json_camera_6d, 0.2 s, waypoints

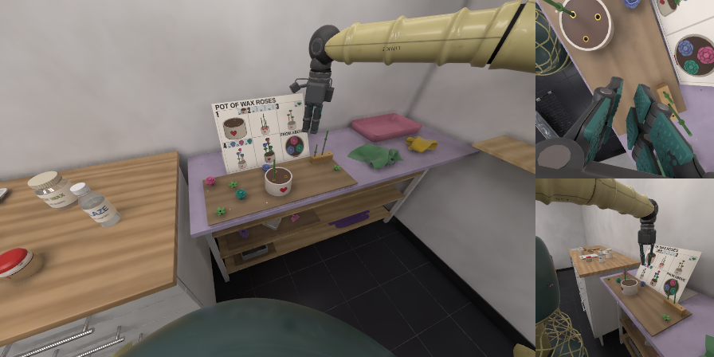R 153 -185 635, -1 75 66, 38 -61 70, 17. Camera 528, 0 -74 -67
{"arm": {"position": [0.153, -0.185, 0.635], "rotation": [-0.925, -0.259, 0.278, 0.379, -0.606, 0.700], "gripper": 0.017}}

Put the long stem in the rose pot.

{"arm": {"position": [0.193, -0.206, 0.664], "rotation": [-0.925, -0.257, 0.281, 0.380, -0.611, 0.695], "gripper": 0.017}}
